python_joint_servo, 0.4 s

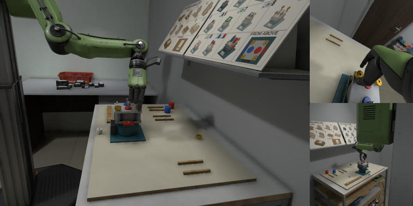R joints 15 39 71 -96 99, 414 -559 968, 0 -1 -100, -38 -93 1, 21, tips 11 20 124, 15 68 125, 6 43 74, -10 40 66. Torso joints 891. Base. Camera 171 -1184 1193, 42 86 -30, 91 -42 7
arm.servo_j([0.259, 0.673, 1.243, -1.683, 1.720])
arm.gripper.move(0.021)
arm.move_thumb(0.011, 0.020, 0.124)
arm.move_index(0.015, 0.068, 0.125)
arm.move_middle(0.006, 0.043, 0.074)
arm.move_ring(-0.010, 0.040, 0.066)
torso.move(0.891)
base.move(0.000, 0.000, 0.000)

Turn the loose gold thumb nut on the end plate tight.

arm.servo_j([0.245, 0.655, 1.300, -1.717, 1.734])
arm.gripper.move(0.015)
arm.move_thumb(0.017, 0.026, 0.124)
arm.move_index(0.014, 0.068, 0.125)
arm.move_ring(-0.010, 0.040, 0.065)
